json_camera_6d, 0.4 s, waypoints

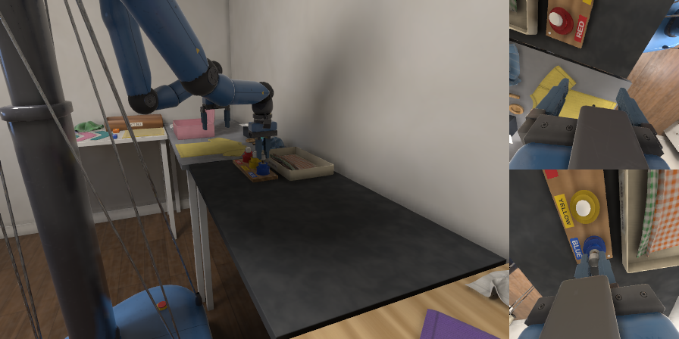R 30 -54 1076, 2 95 32, 94 -12 31, 19. L -164 -187 1238, 1 95 32, -87 17 -46, 92. Base. Camera 1151, -1 -95 -32
{"right": {"position": [0.030, -0.054, 1.076], "rotation": [-0.332, -0.300, 0.894, 0.943, -0.122, 0.309], "gripper": 0.019}, "left": {"position": [-0.164, -0.187, 1.238], "rotation": [0.492, 0.274, -0.826, -0.870, 0.171, -0.462], "gripper": 0.092}, "base": [0.000, 0.000, 0.000]}

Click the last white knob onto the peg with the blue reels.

{"right": {"position": [0.031, -0.048, 1.078], "rotation": [-0.332, -0.302, 0.894, 0.943, -0.134, 0.305], "gripper": 0.000}, "left": {"position": [-0.163, -0.187, 1.238], "rotation": [0.488, 0.278, -0.828, -0.873, 0.168, -0.458], "gripper": 0.092}, "base": [0.000, 0.000, 0.000]}
